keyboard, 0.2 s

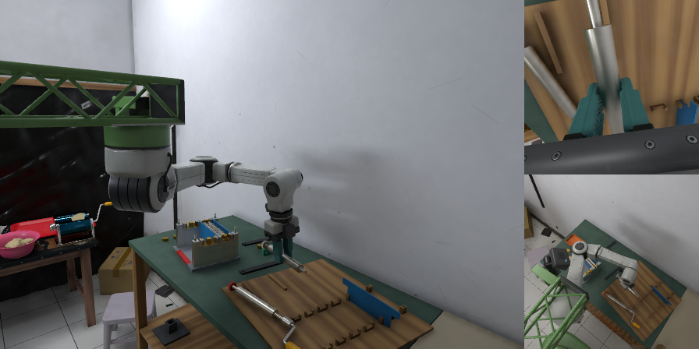R 80 440 885, 10 99 5, 84 -11 53, 24. Base. Camera 569, 1 21 98, 100 -4 0

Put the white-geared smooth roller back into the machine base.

> a34 r12 w32 i1 l1 x24
